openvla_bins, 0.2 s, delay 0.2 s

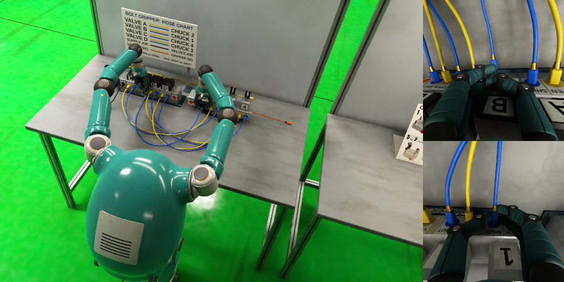R -48 -187 1863, -8 65 76, -98 -20 7, 6, tips 0 -10 145, 12 12 146, -12 13 147. L -380 -285 1914, 6 78 62, -90 -23 37, 0, tips 0 1 143, 12 -3 145, -12 -2 145. Base. Camera 1293, 8 -68 -73

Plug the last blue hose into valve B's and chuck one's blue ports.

128 128 129 134 129 126 0 128 128 128 128 128 128 128 128 128 128 128 128 128 128 128 0 128 133 131 128 125 130 128 125 130 128 128 128
